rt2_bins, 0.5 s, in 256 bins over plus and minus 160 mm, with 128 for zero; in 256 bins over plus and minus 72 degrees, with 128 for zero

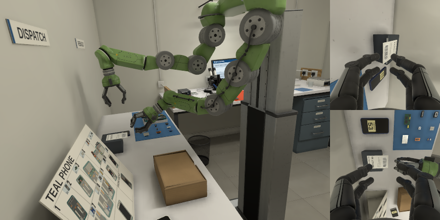R 622 -244 1062, -9 0 -100, -100 0 9, 55, tips 18 -36 147, 18 35 146, -18 36 147, -18 -36 147. L 541 -213 913, 84 -3 -54, 54 -1 84, 24, tips 18 20 147, 18 -20 146, -18 -20 147, -18 20 146. Base. Camera 572 847 1320, -18 -94 -29, -97 22 -8

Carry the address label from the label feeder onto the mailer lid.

0 128 128 128 128 128 128 144 128 128 128 128 128 128 128 128 128 128 128 128 156 129 103 127 108 129 222 128 124 127 128 132 127 128 132 127 128 124 127 128 128 128
